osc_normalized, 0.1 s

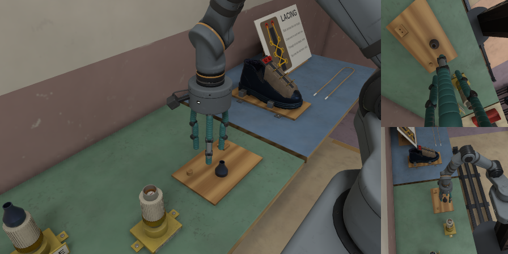R 465 -138 141, 0 1 -100, -99 -17 0, 62. Camera 110 302 620, 56 -59 -58, -74 -68 -2

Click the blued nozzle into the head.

[-0.002, -0.099, -0.089, 0.000, 0.004, 0.014, 0.03]
